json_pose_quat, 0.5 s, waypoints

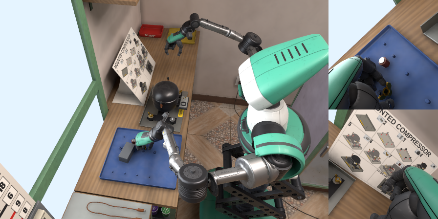R 486 -477 1039, -1 0 -100, 100 0 -1, 30, tips 15 16 125, 15 78 125, 6 44 74, -10 40 66, -21 39 59. L 566 23 820, 1 0 -100, -99 11 -1, 16, tips 15 -25 124, 15 -68 125, 7 -43 74, -10 -40 66, -21 -39 59. Base. Camera 374 719 1848, 9 -68 -73, -99 -14 0
{"right": {"position": [0.486, -0.477, 1.039], "rotation": [0.004, -0.707, -0.708, 0.002], "gripper": 0.030, "thumb": [0.015, 0.016, 0.125], "index": [0.015, 0.078, 0.125], "middle": [0.006, 0.044, 0.074], "ring": [-0.010, 0.040, 0.066], "little": [-0.021, 0.039, 0.059]}, "left": {"position": [0.566, 0.023, 0.820], "rotation": [0.001, -0.666, 0.746, -0.002], "gripper": 0.016, "thumb": [0.015, -0.025, 0.124], "index": [0.015, -0.068, 0.125], "middle": [0.007, -0.043, 0.074], "ring": [-0.010, -0.040, 0.066], "little": [-0.021, -0.039, 0.059]}, "base": [0.000, 0.000, 0.000]}

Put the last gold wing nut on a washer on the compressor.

{"right": {"gripper": 0.031, "thumb": [0.015, 0.015, 0.125]}, "left": {"gripper": 0.006, "thumb": [0.015, -0.032, 0.124], "index": [0.015, -0.062, 0.125]}}
